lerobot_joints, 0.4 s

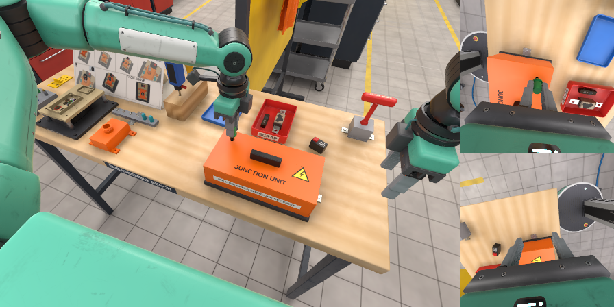R joints 89 48 -75 126 -82 102 -8, 446 -184 191, 0 0 -100, -100 6 0, 60. L joints 108 39 -110 110 101 -77 -27, 540 160 124, 0 0 -100, 100 -7 0, 16. Torso joints 658. Base. Camera 129 25 544, 60 21 -77, 32 -95 0
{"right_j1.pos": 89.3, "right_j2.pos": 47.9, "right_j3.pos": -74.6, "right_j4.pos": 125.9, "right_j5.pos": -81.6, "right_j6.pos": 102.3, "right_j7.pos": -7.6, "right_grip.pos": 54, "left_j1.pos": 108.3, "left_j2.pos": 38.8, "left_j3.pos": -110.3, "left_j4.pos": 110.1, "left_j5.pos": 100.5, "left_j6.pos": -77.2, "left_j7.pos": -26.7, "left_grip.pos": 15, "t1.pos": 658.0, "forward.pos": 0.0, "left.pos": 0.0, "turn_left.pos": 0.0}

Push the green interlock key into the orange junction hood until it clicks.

{"right_j1.pos": 89.3, "right_j2.pos": 47.9, "right_j3.pos": -74.6, "right_j4.pos": 125.8, "right_j5.pos": -81.6, "right_j6.pos": 102.3, "right_j7.pos": -7.6, "right_grip.pos": 54, "left_j1.pos": 107.4, "left_j2.pos": 38.7, "left_j3.pos": -110.6, "left_j4.pos": 109.9, "left_j5.pos": 99.7, "left_j6.pos": -76.6, "left_j7.pos": -26.6, "left_grip.pos": 0, "t1.pos": 657.9, "forward.pos": 0.0, "left.pos": 0.1, "turn_left.pos": 0.0}
